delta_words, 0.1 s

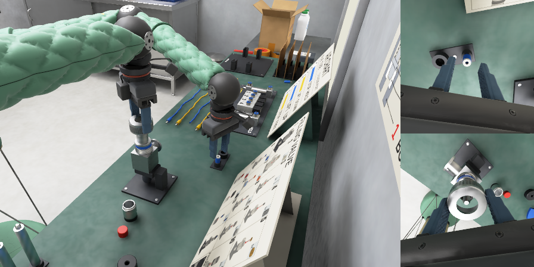R -138 383 617, 0 100 0, 54 0 -84, 58. L 73 534 704, 0 100 0, -73 0 -68, 39. Camera 1378, 2 56 83, 100 -3 0

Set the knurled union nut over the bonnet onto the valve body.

R down 28 tipaway 0 close 10 L right 0 tipaway 0
